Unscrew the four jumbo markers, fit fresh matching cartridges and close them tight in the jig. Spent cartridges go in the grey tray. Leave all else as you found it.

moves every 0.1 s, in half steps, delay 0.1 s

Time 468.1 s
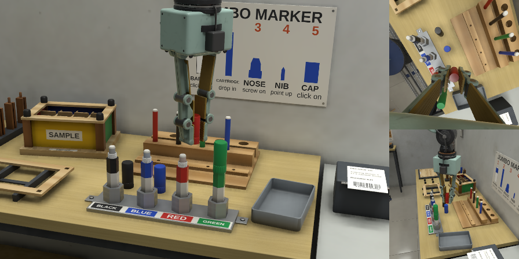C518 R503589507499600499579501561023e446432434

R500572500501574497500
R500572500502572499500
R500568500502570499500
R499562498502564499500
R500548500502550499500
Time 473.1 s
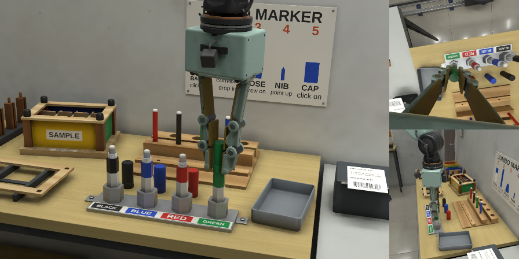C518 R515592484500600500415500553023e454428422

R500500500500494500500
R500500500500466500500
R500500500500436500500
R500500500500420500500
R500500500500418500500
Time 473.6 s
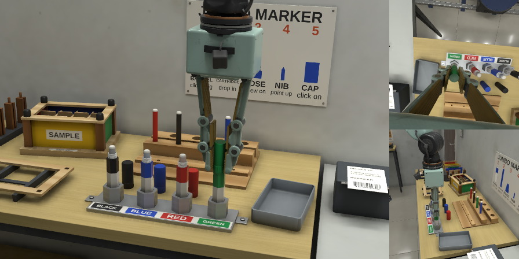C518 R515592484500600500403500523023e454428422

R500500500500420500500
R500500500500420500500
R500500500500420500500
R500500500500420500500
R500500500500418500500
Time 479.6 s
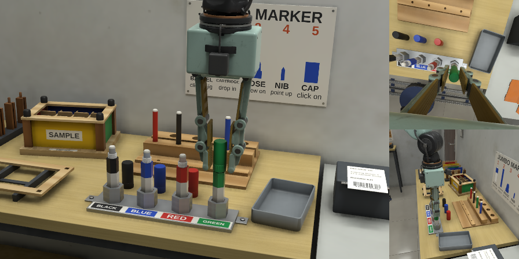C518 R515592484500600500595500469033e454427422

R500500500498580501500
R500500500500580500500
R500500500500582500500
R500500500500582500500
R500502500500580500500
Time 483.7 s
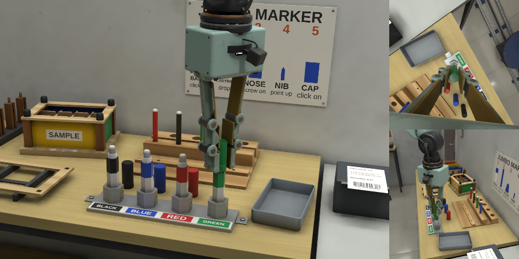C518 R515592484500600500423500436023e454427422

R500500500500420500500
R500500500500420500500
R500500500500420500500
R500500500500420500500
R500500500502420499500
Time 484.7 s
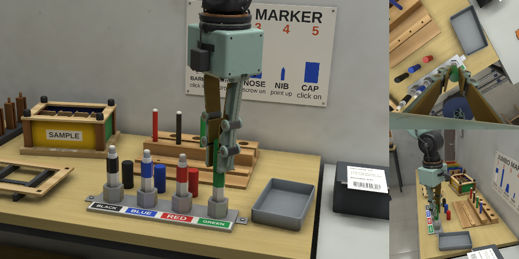C518 R515592484500600499561499421023e454427422

R500500500502420499500
R498500501502418499500
R498500501501418502500
R500500500499420503500
R500500500500420500500
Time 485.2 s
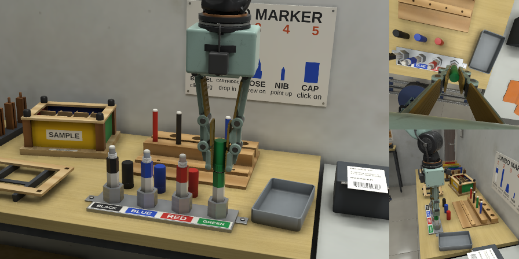C518 R515591484500600500599500487023e454427422

R500500500500420500500
R500500500500420500500
R500500500501420502500
R500500500500420500500
R500500500500420500500
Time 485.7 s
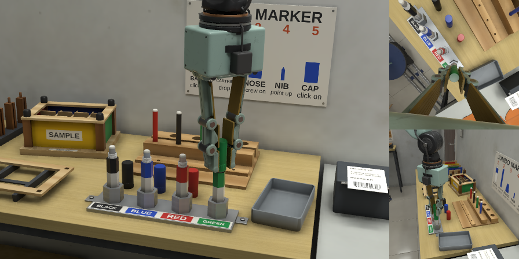C518 R515591484500600500581500559023e454427422

R498500501500418500500
R500500500500420500500
R500500500500420500500
R500500500500418500500
R500500500500418500500
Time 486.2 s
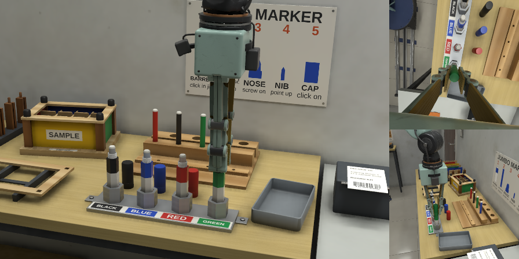C518 R515591484500600500517500599023e454427422

R500500500500420500500
R500500500500422500500
R500500500500442500500
R500500500500474500500
hold
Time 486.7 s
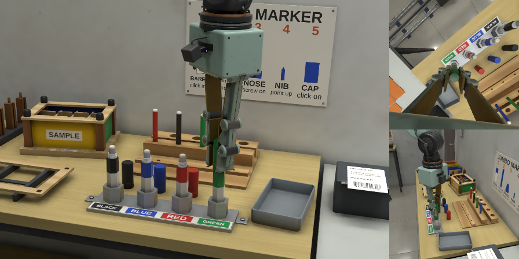C518 R515591484500600500448500586023e454427422

hold
R500500500500500500510
hold
hold
hold
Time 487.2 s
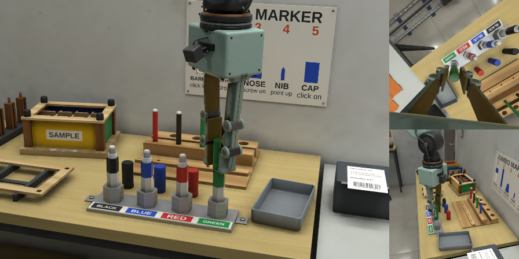C518 R515591484500600500446500584034e454427422

R500500500500508500500
R500500500500538500500
R500500500500566500500
R500500500500580500500
R500500500500582500500
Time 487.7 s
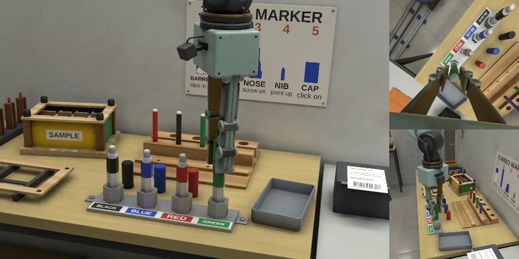C518 R515591484500600500478500598033e454427422

R500500500500580500500
R500500500500580500500
R500500500500580500500
R500500500500580500500
R500500500500580500500
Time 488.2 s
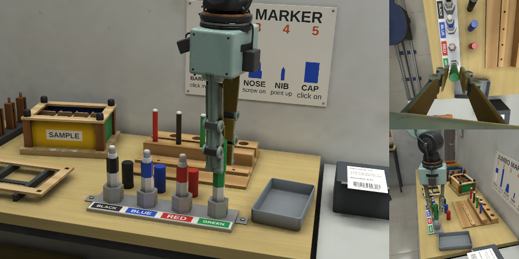C518 R515591484500600500552500585033e454427422

R500500500500580500500
R500500500500580500500
R500500500500582500500
R500500500500580500500
R500500500500580500500
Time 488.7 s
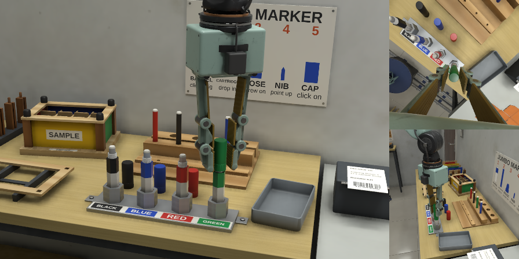C518 R515591484500600500597500524033e454427422

R500500500500580500500
R500500500500580500500
R500500500500582500500
R500500500500582500500
R500500500500580500500
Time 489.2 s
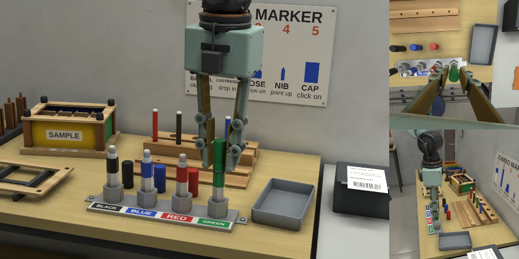C518 R515591484500600500586500449033e454427422

R500500500500580500500
R500500500500580500500
R500500500501580502500
R500500500501580502500
R500500500500580500500
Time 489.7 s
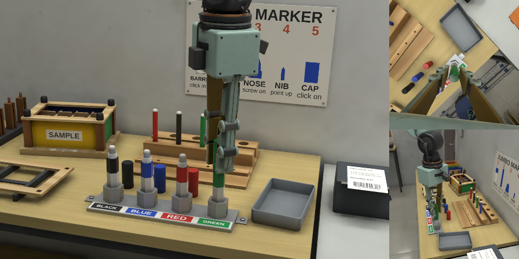C518 R515591484500600500527500404034e454427422

R500500500500580500500
R500500500500580500500
R500500500500580500500
R498500501500580500500
R500500500500582500500
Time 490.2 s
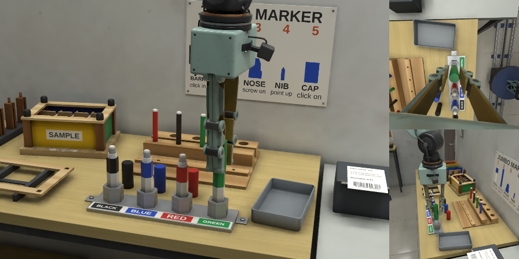C518 R515591484500600500452500412034e454427422

R500500500500580500500
R500500500500580500500
R500500500500580500500
R500500500500580500500
R500500500500580500500
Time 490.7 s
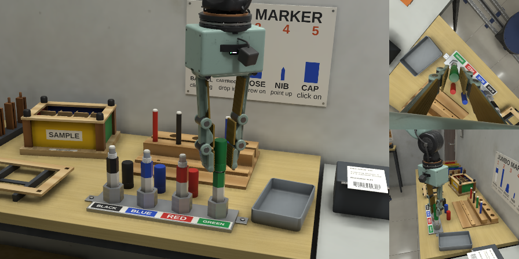C518 R515591484500600500404500471033e454427422

R500500500500580500500
R500500500500580500500
R500500500500582500500
R500500500500568500500
R500500500500536500500
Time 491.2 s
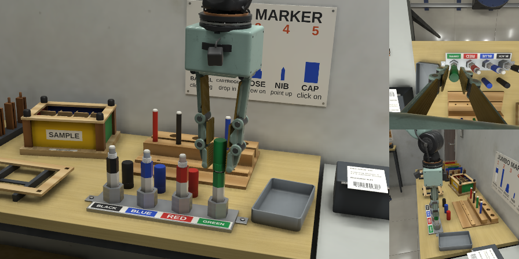C518 R515591484500600500411500545033e454427422

hold
hold
R500500500500498500466
hold
R500500500500500500500
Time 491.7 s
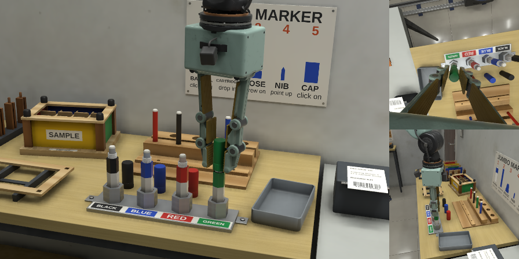C518 R515591484500600500415500553027e454427422

hold
R500500500500498500500
R500500500500472500500
R500500500500440500500
R500500500500424500500
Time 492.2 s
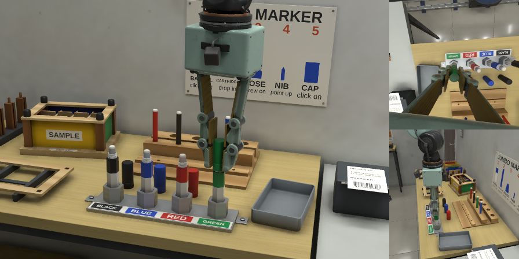C518 R515591484500600500408500540023e454427422

R500500500500420500500
R500500500500420500500
R500500500500420500500
R500500500502418499500
R500500500502420499500
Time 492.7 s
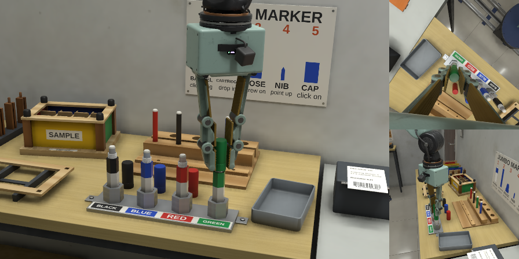C518 R515591484500600500406500465023e454427422

R500500500500420500500
R500500500500420500500
R500500500500420500500
R500500500500420500500
R500500500500420500500
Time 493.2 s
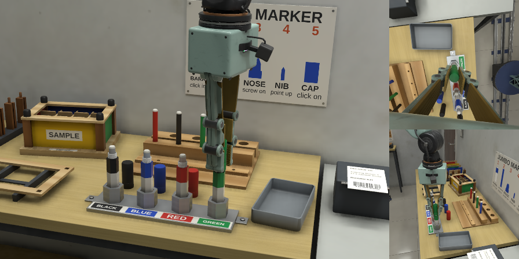C518 R515591484500600500458500409023e454427422

R500500500500420500500
R500500500501418502500
R501500502501418502500
R500500500500420500500
R500500500502420499500
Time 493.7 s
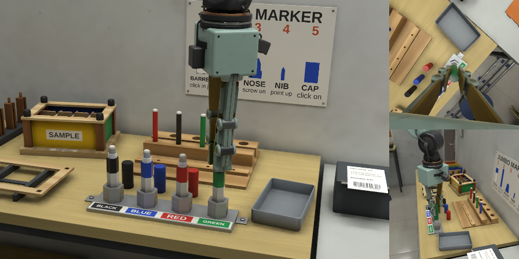C518 R515591484500600499533499406023e454427422

R500500500503420501500
R500500500501420502500
R501500502500420500500
R499500503500420500500
R500500500501420502500
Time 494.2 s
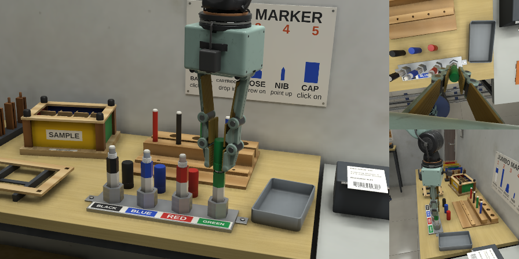C518 R515591484500600499590499455023e454427422

R500500500501420502500
R500500500501420502500
R498500501500420500500
R498500501501420502500
R498500501501420502500
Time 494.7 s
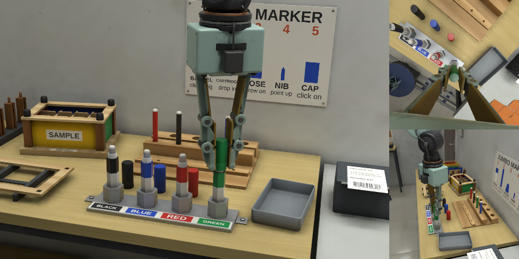C518 R515591484501600500595500530023e454427422

R500500500501418502500
R500500500500420500500
R500500500500420500500
R500500500500420500500
R500500500501420502500
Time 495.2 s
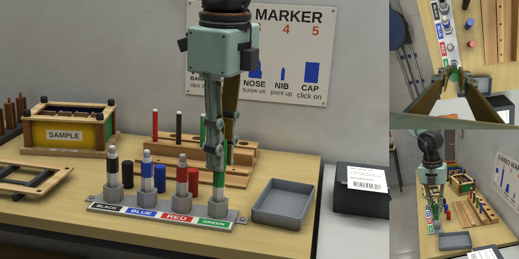C518 R515591484500600500547500588023e454427422

R500500500500418500500
R500500500500420500500
R498500501500420500500
R500500500500420500500
R500500500500424500500
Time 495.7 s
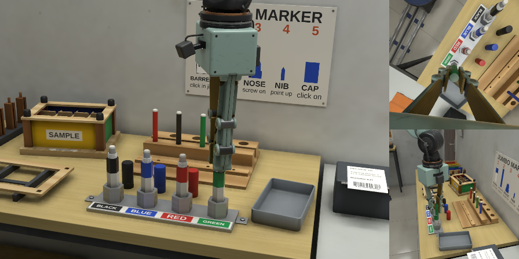C518 R515591484500600500472500596023e454427422

R500500500500454500500
R500500500500484500500
hold
hold
R500500500500502500510
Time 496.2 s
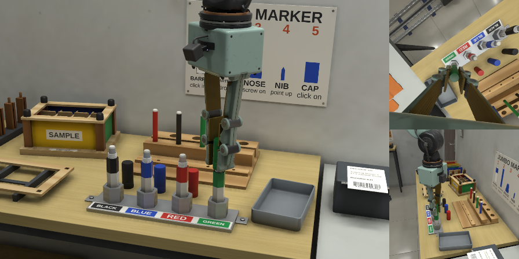C518 R515591484500600500446500584023e454427422

hold
R500500500500500500500
hold
R500500500500506500500
R500500500500534500500
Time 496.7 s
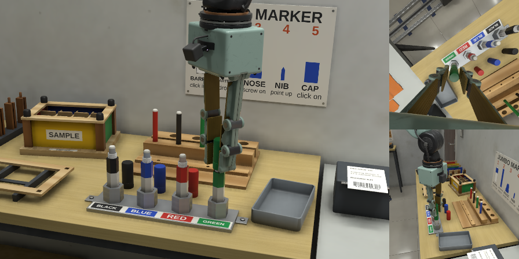C518 R515591484500600500447500585034e454427422

R500500500500564500500
R500500500500578500500
R500500500500580500500
R500500500500580500500
R500500500500580500500
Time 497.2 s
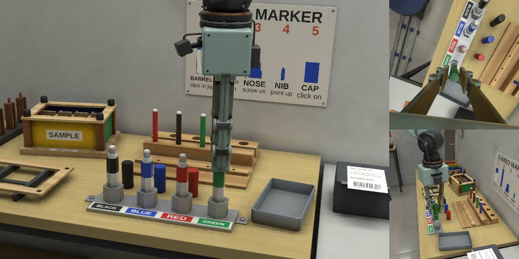C518 R515591484500600500507500600034e454427422

R500500500500580500500
R500500500500580500500
R500500500500580500500
R500500500500578500500
R500500500500578500500
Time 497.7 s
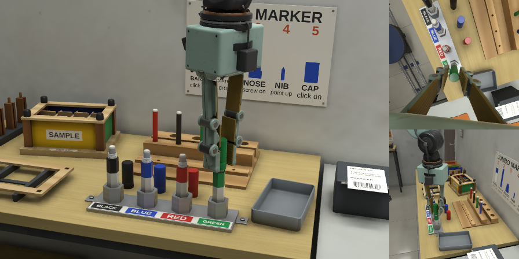C518 R515591484500600500574500567034e454427422

R500500500500580500500
R500500500500566500500
R500500500500532500500
hold
R500500500500500500500
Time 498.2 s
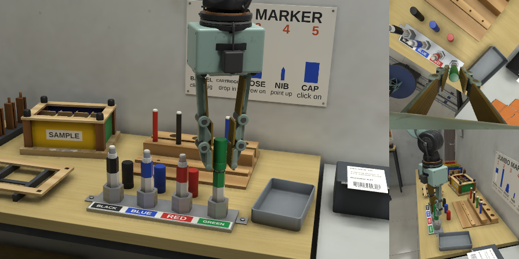C518 R515591484500600500598500520034e454427422

hold
hold
R500500500500500500466
hold
hold
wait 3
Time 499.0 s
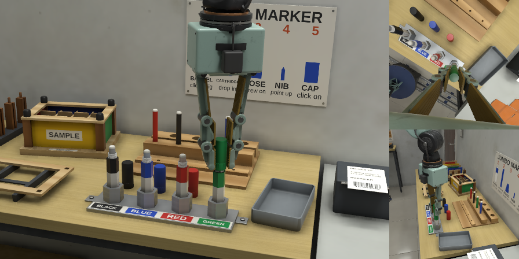C518 R515591484500600500598500520023e454427422

R500500500500484500500
R500500500500452500500
R500500500500428500500
R500500500500420500500
R500500500500420500500
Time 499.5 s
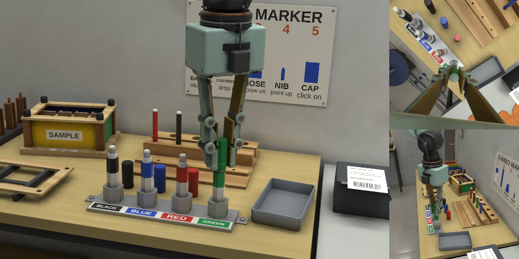C518 R515591484500600500587500550023e454427422

R500500500500420500500
R500500500500420500500
R500500500500420500500
R500500500500420500500
R500500500502422499500
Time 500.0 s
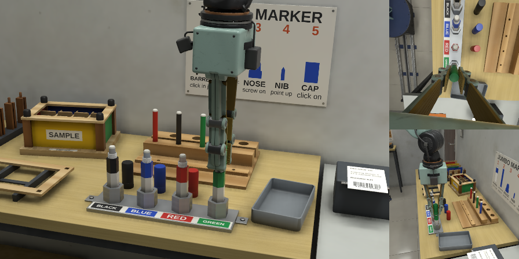C518 R515591484499600500527500596023e454427422

R500500500502420499500
R500500500500420500500
R500500500500422500500
R500498500500448500500
R500494500
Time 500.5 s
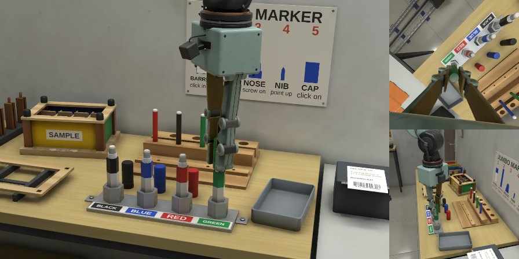C518 R515591484500600500454500589023e454427422

R500496500500498500500
R500498500
hold
hold
R500476500500518500500
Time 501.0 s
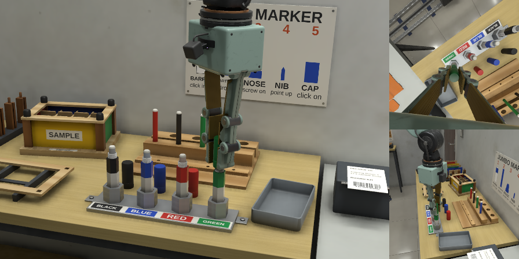C518 R515590484500600500446500584023e454426421

R501454502500536500500
R503450514500544500500
R510468535500548500500
R517488561498558501500
R521506577498566501500
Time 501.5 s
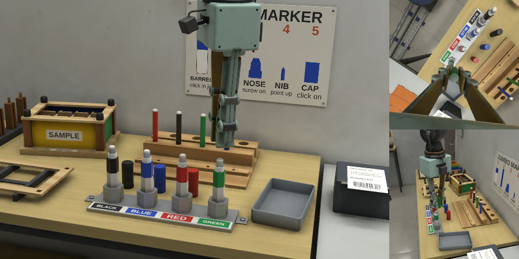C518 R517580489500600500481500598023e451424420

R519532574500568500500
R515554553501566497500
R509580529504566495500
R502600512505566497500
R500608504504564498500
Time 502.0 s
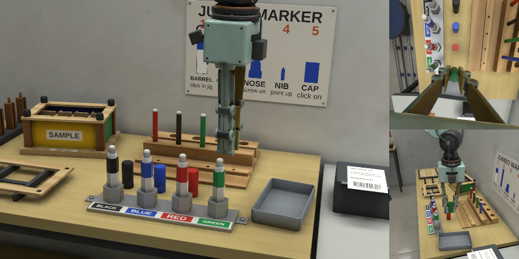C518 R521594503499600499543502590023e456438432

R500602500502558499500
R500582500501546497500
R500558500503534496500
R497536499502522499500
R497522499500512500500
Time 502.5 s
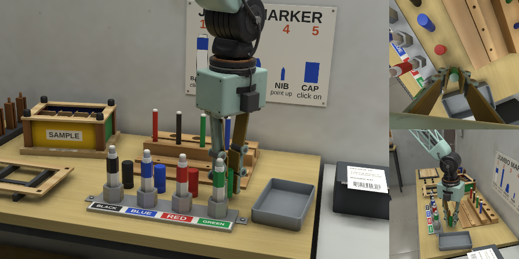C518 R521615503500600500578500562023e462451439

R500510500
hold
hold
R500502500500500500517
hold
hold
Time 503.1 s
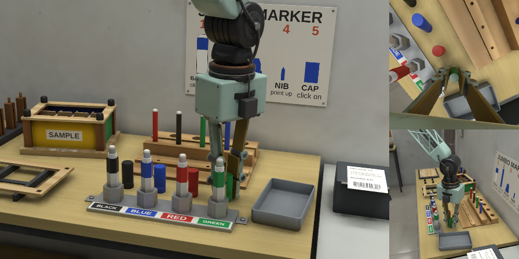C518 R520617503500600500580500560023e463452439

hold
hold
hold
R500486500500510500500
R500460500500524500500
R500430500500540500500
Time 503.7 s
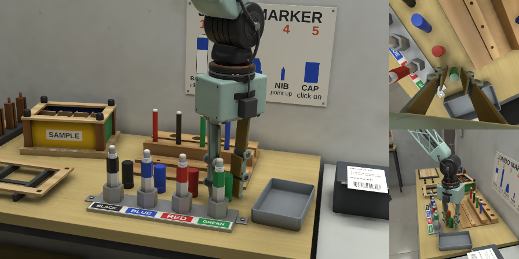C518 R520617503500600500582500557040e462452439

R500412500500552500500
R500404500500560500500
R500402500500560500500
R498412492498558501500
R494426480499558503500
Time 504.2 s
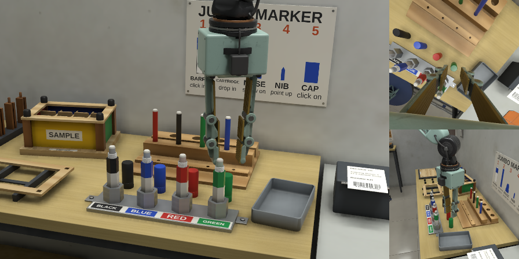C518 R521593503501600501599499512040e456438432

R490448465499556503500
R485468442499556503500
R482488433498554501500
R483500434498548501500
R485516451498542501500
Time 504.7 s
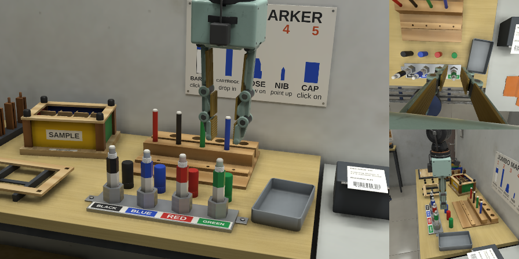C518 R517581491501600501591500459040e451425422

R493534470496538502500
R497542486496532502500
R500538496498524501500
R499522498500514500500
R500510500500506500500
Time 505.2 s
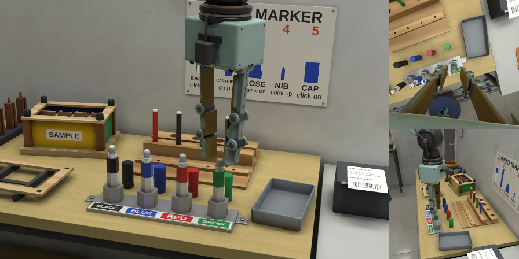C518 R515589484500600500573500431040e453426421

R500502500
hold
hold
R500500500500500500468
hold
hold
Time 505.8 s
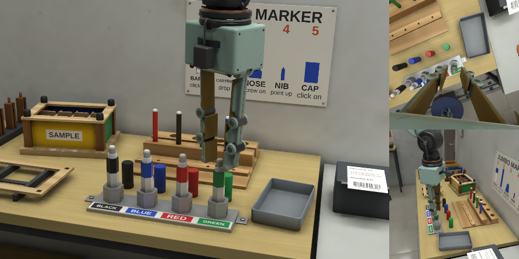C518 R515590484500600500571500429036e453426421

hold
hold
hold
R500484500
R500456500500500500496
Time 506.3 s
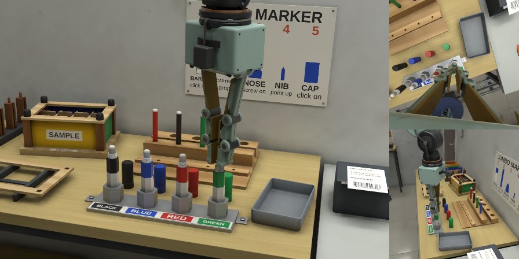C518 R515589484500600500571500429011e453426421

R500424500
R500406500
R500408500
R500420500
R507446501502500499500
